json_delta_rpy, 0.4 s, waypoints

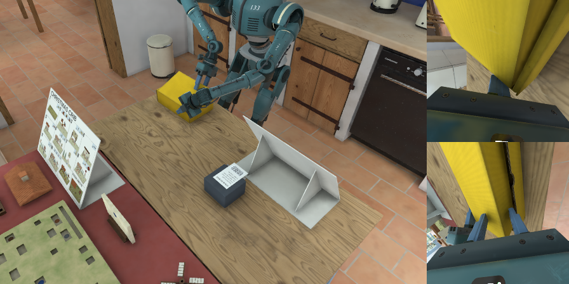R 489 51 910, 50 0 -86, -86 1 -50, 47. L 637 63 854, 13 -70 -71, 1 71 -70, 0. Base. Camera 1384 1035 1816, -51 -51 -69, -71 71 0

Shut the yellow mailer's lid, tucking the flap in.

{"right": {"position": {"x": -17.3, "y": -1.3, "z": 6.1}, "rotation": {"roll": 0.4, "pitch": 13.6, "yaw": 0.5}, "grip": 0.77}, "left": {"position": {"x": -0.7, "y": -0.5, "z": -1.7}, "rotation": {"roll": 0.0, "pitch": 0.1, "yaw": 0.1}}, "base": {"forward": 0.0, "left": 0.1, "turn_left": 0.0}}
